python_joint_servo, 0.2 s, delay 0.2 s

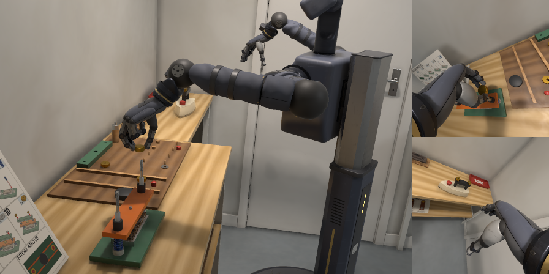R joints 89 65 -61 107 -106 88 -142, 539 -324 279, 0 0 -100, 100 1 0, 96, tips 15 -12 123, 21 106 124, 4 106 125, -13 107 122, -28 104 102. L joints 78 135 -73 114 80 -62 37, 225 662 205, 1 0 -100, -64 -77 -1, 21, tips 15 -27 124, 24 -62 126, 6 -64 125, -10 -42 56, -22 -42 50. Torso joints 673. Base. Camera -587 1397 621, 59 -74 -33, -77 -64 6
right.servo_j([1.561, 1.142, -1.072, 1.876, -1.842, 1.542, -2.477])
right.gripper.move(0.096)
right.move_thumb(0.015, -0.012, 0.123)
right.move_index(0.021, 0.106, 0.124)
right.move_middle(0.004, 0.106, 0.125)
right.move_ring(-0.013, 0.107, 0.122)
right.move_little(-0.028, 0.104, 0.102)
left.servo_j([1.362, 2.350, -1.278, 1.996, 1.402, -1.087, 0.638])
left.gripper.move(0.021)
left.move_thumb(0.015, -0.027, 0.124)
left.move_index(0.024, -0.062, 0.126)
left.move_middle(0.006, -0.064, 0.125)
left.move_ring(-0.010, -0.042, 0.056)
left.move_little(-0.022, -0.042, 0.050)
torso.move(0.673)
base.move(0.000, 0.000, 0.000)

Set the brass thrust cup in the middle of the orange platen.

right.servo_j([1.566, 1.140, -1.070, 1.873, -1.841, 1.547, -2.478])
left.servo_j([1.366, 2.377, -1.349, 1.779, 1.386, -1.057, 0.604])
left.gripper.move(0.006)
left.move_thumb(0.016, -0.039, 0.122)
left.move_index(0.023, -0.055, 0.124)
left.move_middle(0.006, -0.058, 0.123)
left.move_little(-0.021, -0.041, 0.051)
torso.move(0.672)
